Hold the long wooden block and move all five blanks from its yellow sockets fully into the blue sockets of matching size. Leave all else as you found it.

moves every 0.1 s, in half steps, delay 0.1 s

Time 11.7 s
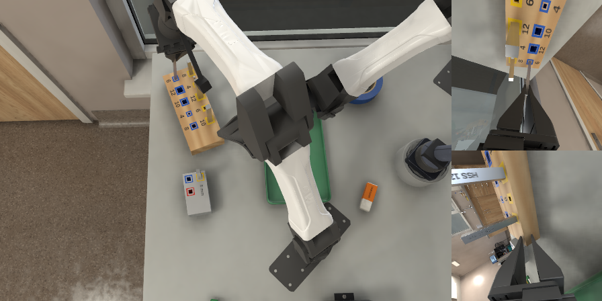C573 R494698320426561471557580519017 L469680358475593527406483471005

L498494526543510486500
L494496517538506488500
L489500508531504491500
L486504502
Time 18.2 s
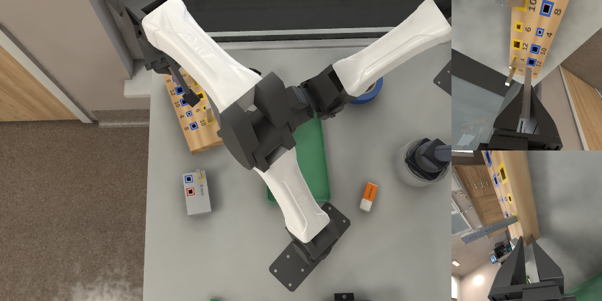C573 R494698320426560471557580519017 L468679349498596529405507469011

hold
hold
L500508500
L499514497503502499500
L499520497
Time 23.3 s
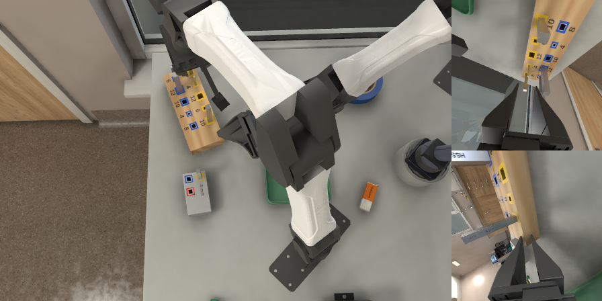C573 R494698320425560471557580519017 L480678348489595531405498470030

L494528504504498505500
L491510509504498505500
hold
hold
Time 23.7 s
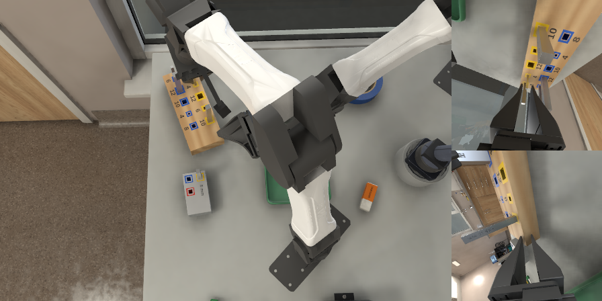C573 R494698320425560471557580519017 L480684347488595530405498470016

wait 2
L491506509503500504500
L487516516
L485528520
L486534518
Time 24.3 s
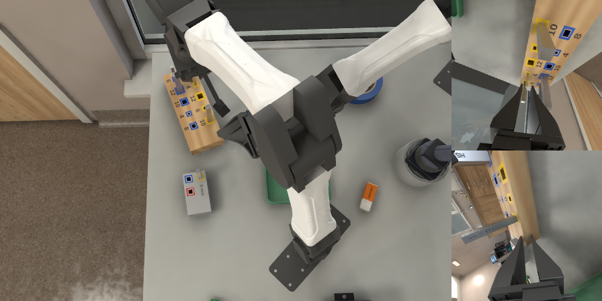C573 R494698320425560471557580519017 L480684348488594531405498470016

L490532515501500503500
L493526510
hold
L495510506
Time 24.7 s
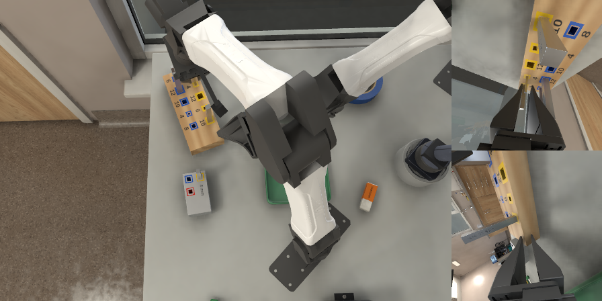C573 R494698320425560471557580519017 L479689350488594531405498470016

hold
L495504504499500502500
hold
L496504503499500502484
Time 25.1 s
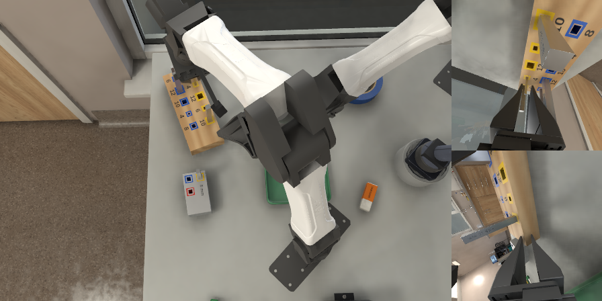C573 R494698320425560471557580519017 L479690350488594531405498470016

hold
hold
hold
hold
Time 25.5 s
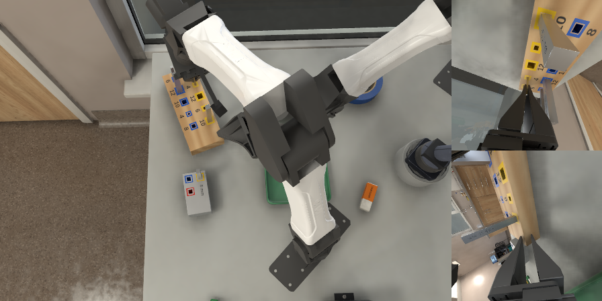C573 R494698320425560471557580519017 L479690350488594531405498470003

hold
hold
hold
hold
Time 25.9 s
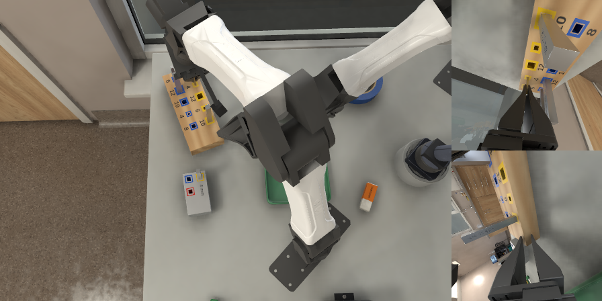C573 R494698320425560471557580519017 L479690350488594531405498470003

hold
L503488490496498500500
L509474482494498499500
L511456479495500497500
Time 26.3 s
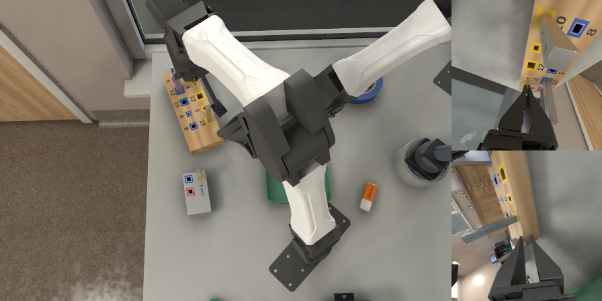C573 R494698320425560471557580519017 L479690350488594531405497470003

L514442478494502495500
L517440466490504488500
L521450455488508480500
L518466439482508468500
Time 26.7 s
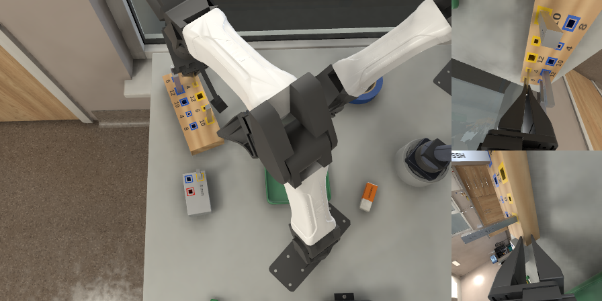C573 R494698320425560471557580519017 L478681350488594532405498470003

L511482431481508463500
L500496435480506460500
L494502438483506464500
L486504448488504471500
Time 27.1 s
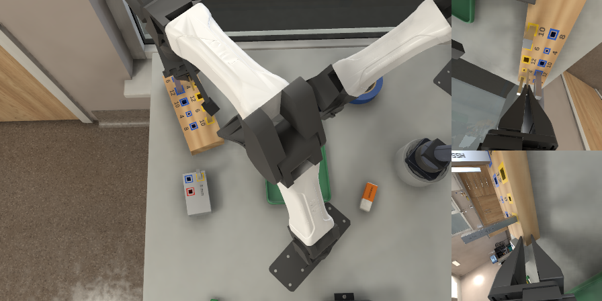C573 R494698320425560471557580519017 L477678343499596527405507470003

L484508456493502478500
L490514468
L497518476
L501518485
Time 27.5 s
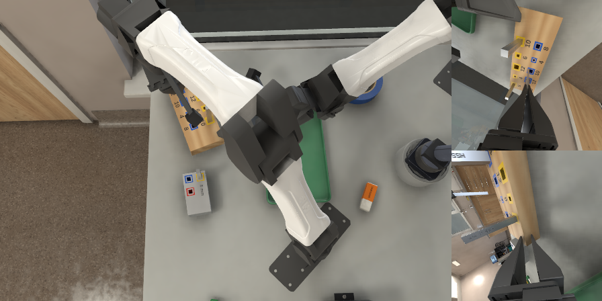C573 R494698320425560471557580519017 L473679336509597522406516469003

L503514490
L501506498503502499500
hold
hold
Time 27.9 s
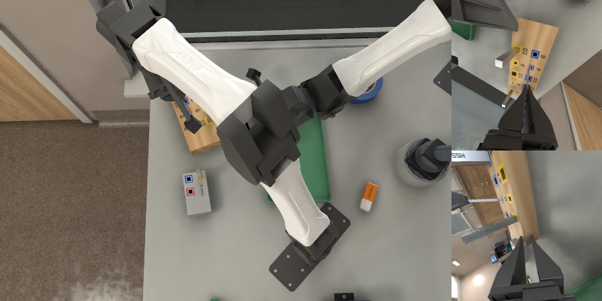C573 R494698320425560471557580519017 L473681334512597520407518469003

hold
L495502502
L494508499505500503500
L494512499
L495514502
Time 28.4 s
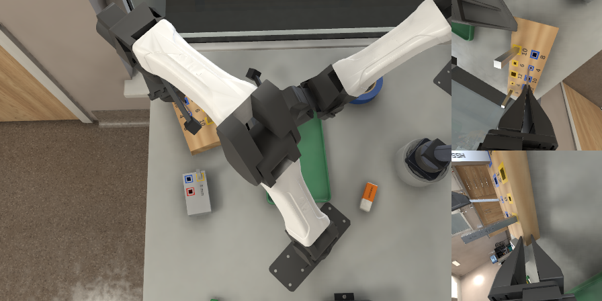C573 R494698320425560471557580519017 L473682334512597521407518469003

L495514504504502502500
L493514505
L481514511504504506500
L465514516505504512500
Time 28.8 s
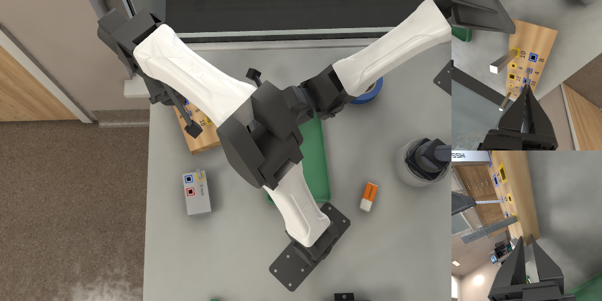C573 R494698320425560471557580519017 L473684333512597521407518469003

L450512519506506519500
L442510522508506524500
L443512523
L451514522509506522500
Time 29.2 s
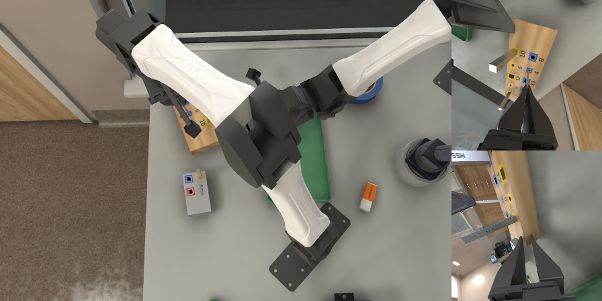C573 R494698320425560471557580519017 L472684333511597521407518468003

L453516521
L455514522
hold
hold
L444506530517502533500
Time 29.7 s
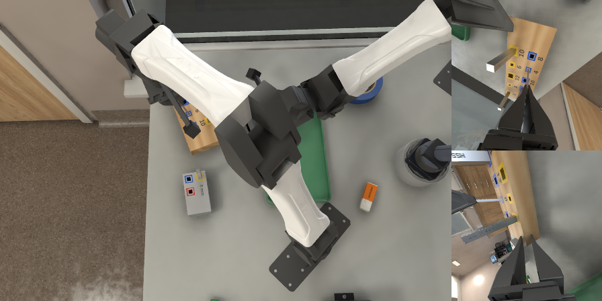C573 R494698320425560471557580519017 L472684333511597521407517469003

L439498536524498546500
L447496533527496552500
L459496528526496554500
L471498521522496549500
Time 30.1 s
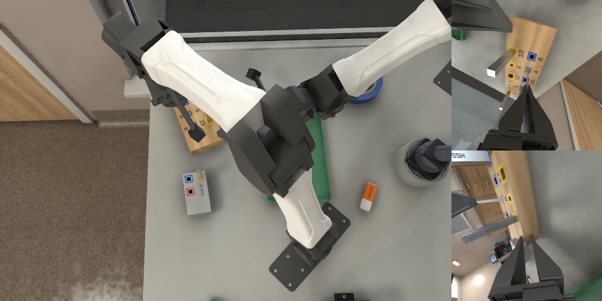C573 R494698320425560471557580519017 L473684332503597526406511469003

L484502514517498540500
L492508512514498530500
L498514508511498519500
L502524505504498509500
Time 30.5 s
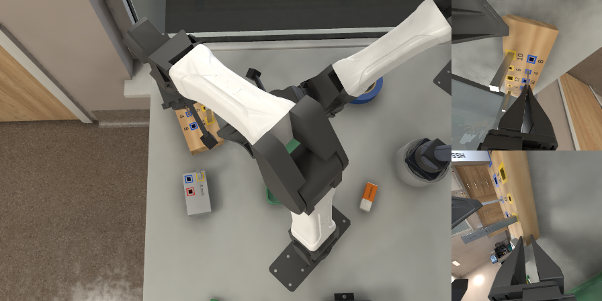C573 R494698320425560471557580519017 L475686332489594531405499470003

L502532501501496503500
L505532496496496498500
L507528490493496496500
L508520488
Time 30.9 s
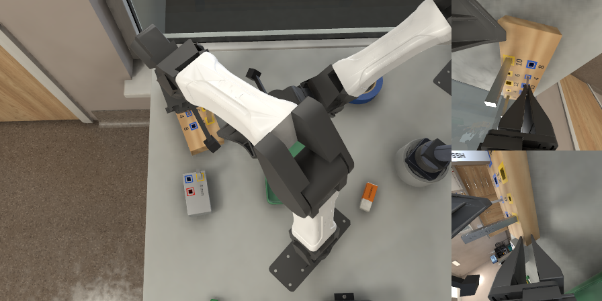C573 R494698320425560471557580519017 L475690332488594532405498470003

hold
hold
L503506495496498498513
L499498497498498499500
L503496495
